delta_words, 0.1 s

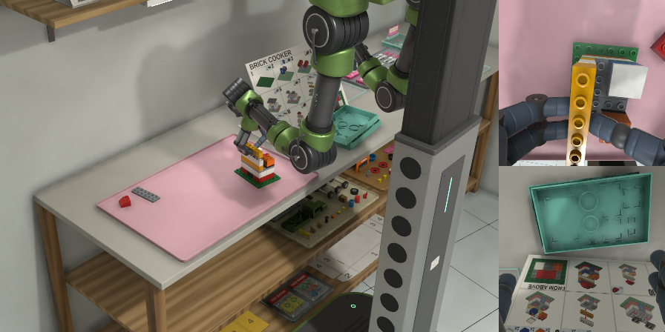R 352 1037 2297, 0 100 0, -61 0 -79, 126, tips 0 -75 146, 12 74 147, -12 74 147. L 22 1152 1932, -5 100 -3, 78 6 62, 9, tips 0 12 127, 12 -15 131, -12 -15 131. Base. Camera 2034, 1 53 85, 100 -1 0

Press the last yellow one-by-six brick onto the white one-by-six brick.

R right 0 tipaway 0i500500500m500500500 L right 2 down 2 near 1 tipnear 3 tipright 1 close 9t500489494i500511494m500511494 B500500500
